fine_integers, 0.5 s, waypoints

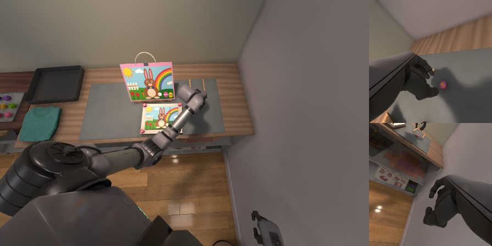R 259 -330 95, 0 0 -100, 85 52 1, 13, tips 16 27 109, 23 66 109, 5 44 74, -11 40 66, -27 38 59. L 587 249 78, 0 0 -100, -100 5 0, 33, tips 15 -23 125, 23 -71 126, 5 -71 126, -11 -40 66, -27 -37 60. Base. Head 41 69. Camera 202 37 828, 27 24 -93, 66 -75 0
25891,-33034,9459,15334,27391,89,1279,1571,2703,10882,2261,6585,10936,500,4380,7385,-1132,4014,6564,-2712,3793,5905,58722,24893,7826,-21684,22684,25,3275,1526,-2321,12464,2263,-7111,12574,500,-7081,12555,-1133,-4032,6581,-2700,-3743,5955,0,0,0,7198,11987

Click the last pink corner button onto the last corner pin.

25843,-33017,9498,15161,27497,13,1335,1578,2696,10884,2227,6550,11025,500,4393,7350,-1143,4042,6571,-2747,3824,5902,58759,24162,3798,-21710,22667,15,3316,1535,-2317,12464,2327,-7232,12536,500,-7150,12567,-1144,-3975,6538,-2728,-3736,5963,37,6,-3,7179,11987
